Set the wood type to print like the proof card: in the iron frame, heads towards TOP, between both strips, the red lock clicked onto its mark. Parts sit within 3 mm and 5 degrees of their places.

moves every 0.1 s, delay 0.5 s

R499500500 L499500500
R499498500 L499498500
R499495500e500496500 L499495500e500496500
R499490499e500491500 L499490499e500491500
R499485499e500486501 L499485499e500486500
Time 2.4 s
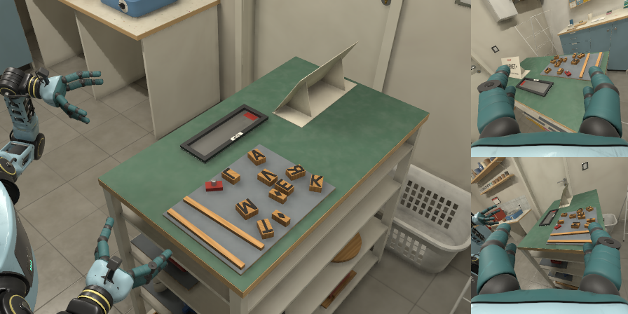C542 R450698405533510594588534466112t519434631i519566631m481566631r481434631e420767341 L400695532598513488484535408112t519566631i519434631m481434631r481566631e329760559

R499480499e500480500 L499480499e500481500
R499474500e500475499 L499474500e499475500
R499469500e500469498 L499469500e499469501
R499464500e501464497 L499464500e498463502
R499465499e501466498 L499465499e499465501
R499466499e501467499 L499466499e499467501
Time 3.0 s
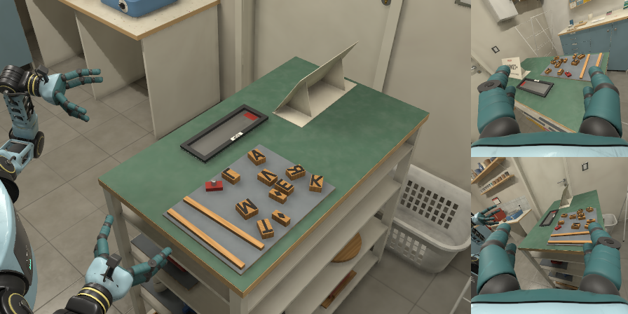C542 R450696405533510594588534466112t519434631i519566631m481566631r481434631e420764341 L400693532598513488484535408112t519566631i519434631m481434631r481566631e329758559

R499469499e500470500 L499469499e500470500
R499469500e500470500 L498469500e500470500
R499469500e500470500 L498469500e500470500
R498469500e500470500 L498469500e500470500
R498470500e500471501 L499470500e500471500
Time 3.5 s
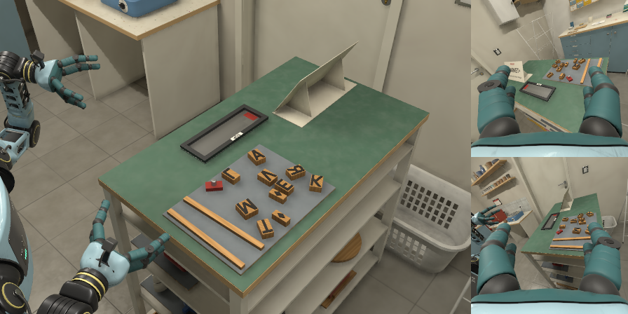C542 R450684405533510594588534466112t519434631i519566631m481566631r481434631e420752340 L400682532598513488484535408112t519566631i519434631m481434631r481566631e329746559

R499470500e500470500 L499470499e500470500
R499471499e500471500 L499471499e500471500
R499471499e500472500 L499471499e500472500
R499470499e500471500 L499470500e500471500
R499470500e500471501 L499470500e500471500
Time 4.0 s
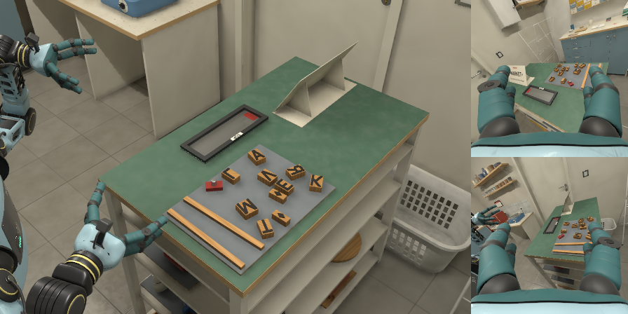C542 R450672405533510594588534466112t519434631i519566631m481566631r481434631e420741340 L400670532598513488484535408112t519566631i519434631m481434631r481566631e329734560

R499469500e500470500 L499469500e500470500
R499469500e500470500 L499469500e500470500
R499469500e500469500 L499469499e500469500
R498469499e500470500 L498469499e500470500
R498469499e500470500 L498469499e500470500
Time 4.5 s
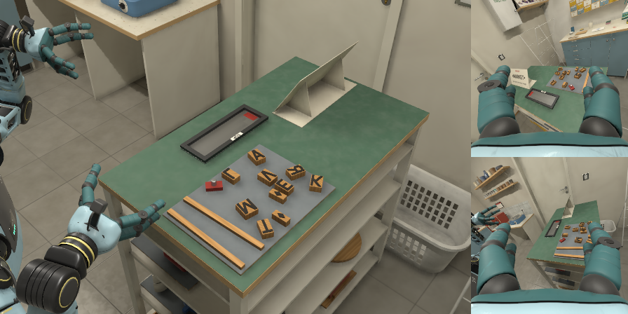C542 R450661405533510594588534466112t519434631i519566631m481566631r481434631e420729340 L400658532598513488484535408112t519566631i519434631m481434631r481566631e329723560

R498470499e500471500 L498470500e500471500
R499471500e500472500 L499471500e500472500
R499472500e500473501 L499472500e501473499
R499470500e500471500 L499470500e500471500
R499471499e500471501 L499471499e501472500
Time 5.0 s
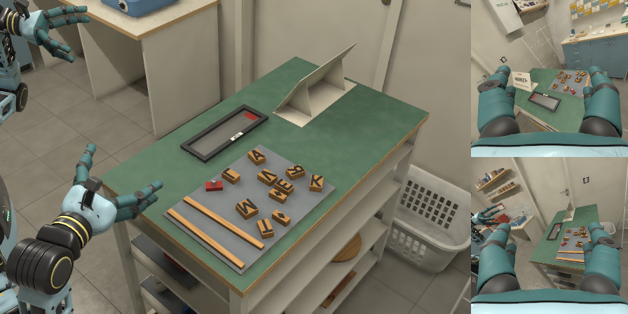C542 R450649405533510594588534466112t519434631i519566631m481566631r481434631e420718340 L400647532598513488484535408112t519566631i519434631m481434631r481566631e329711560

R499471499e500471500 L499471499e500471500
R499471499e500472500 L499471499e500472500
R499473500e499474501 L499473500e501474499
R499477500e498478503 L498477500e503479497
R498483500e499484503 L498483500e503485497
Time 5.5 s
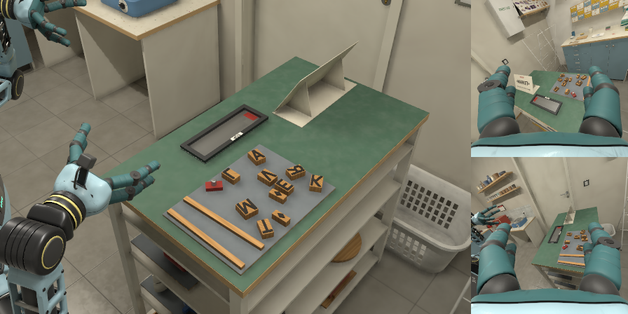C542 R450638405533510594588534466112t519434631i519566631m481566631r481434631e420706340 L400635532598513488484535408112t519566631i519434631m481434631r481566631e329700560

R498488500e499489502 L499489499e502490498
L499494499
hold
R499498499
R499499499
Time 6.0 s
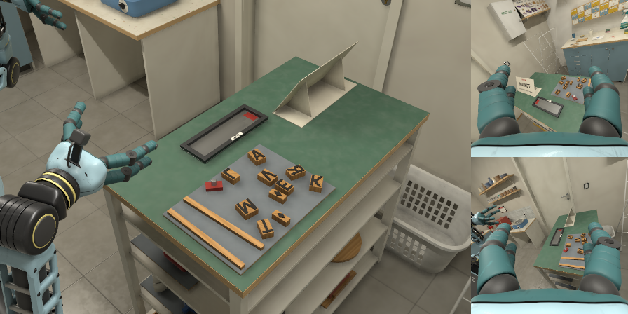C542 R450627405533510594588534466112t519434631i519566631m481566631r481434631e420696340 L400625532598513488484536408112t519566631i519434631m481434631r481566631e329689559

hold
hold
B501500498
B505499491
L499499500 B510498479
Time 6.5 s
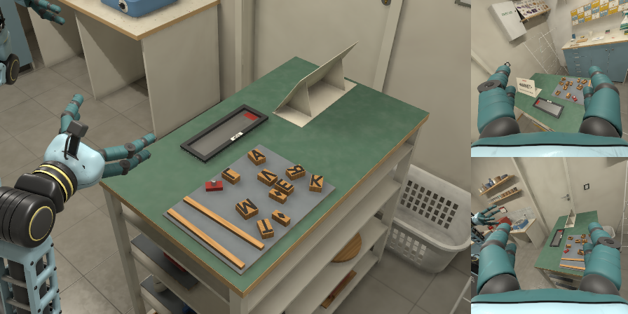C542 R450625405533510594588534466112t519434631i519566631m481566631r481434631e420693341 L400622532598513488484535408112t519566631i519434631m481434631r481566631e330687559

B517497466
B522495455
B528494445
B531493436
B535492429
B538490423
